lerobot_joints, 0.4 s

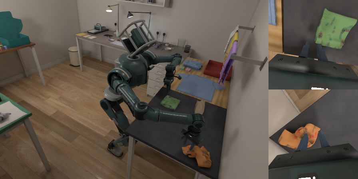R joints 86 34 -81 54 -97 93 130, 608 -300 811, 1 1 -100, -94 34 0, 36. L joints 87 52 -83 140 85 -94 87, 313 163 830, 13 0 -99, -1 -100 0, 27. Torso joints 247. Base. Camera 579 -985 1592, -38 73 -57, 86 50 6
{"right_j1.pos": 85.6, "right_j2.pos": 33.8, "right_j3.pos": -81.0, "right_j4.pos": 54.3, "right_j5.pos": -96.6, "right_j6.pos": 92.8, "right_j7.pos": 129.7, "right_grip.pos": 33, "left_j1.pos": 86.6, "left_j2.pos": 52.1, "left_j3.pos": -82.8, "left_j4.pos": 140.2, "left_j5.pos": 84.8, "left_j6.pos": -94.1, "left_j7.pos": 87.0, "left_grip.pos": 24, "t1.pos": 246.9, "forward.pos": 0.0, "left.pos": 0.0, "turn_left.pos": 0.0}

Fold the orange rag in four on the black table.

{"right_j1.pos": 83.3, "right_j2.pos": 33.4, "right_j3.pos": -81.4, "right_j4.pos": 53.6, "right_j5.pos": -97.2, "right_j6.pos": 90.2, "right_j7.pos": 129.0, "right_grip.pos": 33, "left_j1.pos": 86.6, "left_j2.pos": 52.1, "left_j3.pos": -82.8, "left_j4.pos": 140.2, "left_j5.pos": 84.8, "left_j6.pos": -94.1, "left_j7.pos": 87.0, "left_grip.pos": 24, "t1.pos": 246.9, "forward.pos": -0.1, "left.pos": -0.1, "turn_left.pos": 0.0}
